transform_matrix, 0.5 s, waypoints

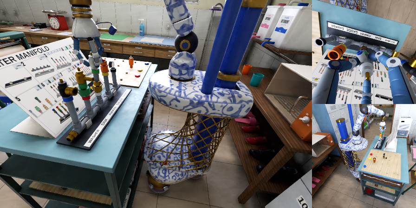R 412 256 1032, -2 3 -100, 31 95 2, 24, tips 0 -17 143, 26 4 144, -7 16 143. Base. Camera 99 754 1235, 9 -81 -58, -99 -16 6
matrix: -0.951 0.308 -0.023 0.412 0.307 0.951 0.031 0.256 0.032 0.023 -0.999 1.032; gripper: 0.024; thumb: 0.000 -0.017 0.143; index: 0.026 0.004 0.144; middle: -0.007 0.016 0.143
base: 0.000 0.000 0.000

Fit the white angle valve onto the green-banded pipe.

matrix: -0.879 0.476 -0.003 0.415 0.476 0.879 0.016 0.256 0.011 0.013 -1.000 1.028; gripper: 0.034; thumb: -0.001 0.017 0.120; index: -0.027 -0.011 0.102; middle: 0.023 -0.016 0.104
